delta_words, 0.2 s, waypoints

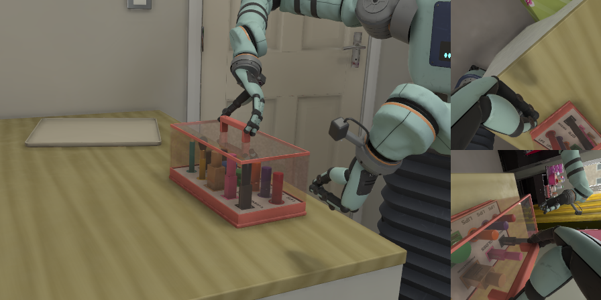R 31 245 1061, -45 85 -26, 50 0 -86, 81, tips 7 -12 101, 18 93 102, 2 95 103. L 153 277 789, -53 25 81, -16 -97 19, 0, tips 10 -33 104, 18 -39 104, 3 -42 105. Base. Camera 1195, 1 27 96, 100 -4 0

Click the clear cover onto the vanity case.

R left 2 down 13 near 2 tipaway 0 close 2t507536504i498472505m502482502 L left 2 down 1 tipaway 0t501497499i500498500m500501499 B500500500
